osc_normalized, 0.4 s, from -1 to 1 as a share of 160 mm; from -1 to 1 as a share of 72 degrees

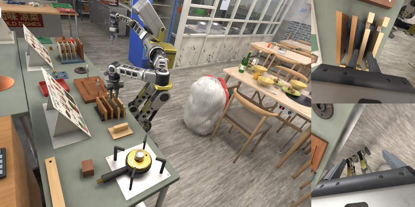R 340 -311 1075, 0 0 -100, -36 -93 0, 110. L 370 371 924, 0 1 -100, -94 -35 0, 28. Base. Camera 433 1355 1603, -28 -77 -58, -96 23 16

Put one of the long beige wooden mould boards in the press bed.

[0.000, 0.000, 0.000, 0.000, 0.000, 0.000, -1.00, 0.013, -0.011, -0.102, -0.003, -0.001, -0.003, 0.48, 0.000, 0.000, 0.000]
